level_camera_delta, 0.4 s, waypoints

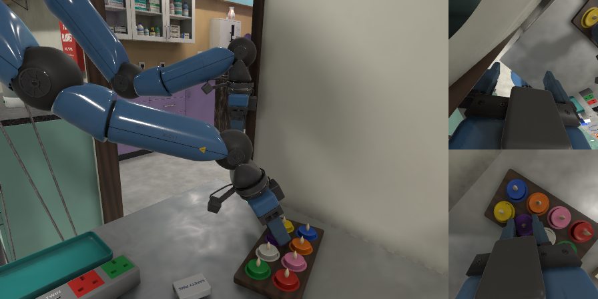R 130 365 531, 49 86 12, 24 0 -97, 36. L 44 225 770, 0 100 0, -12 0 -99, 94. Camera 1197, 1 32 95, 100 -4 0

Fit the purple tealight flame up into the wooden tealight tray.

R499501500500500500514 L500500500
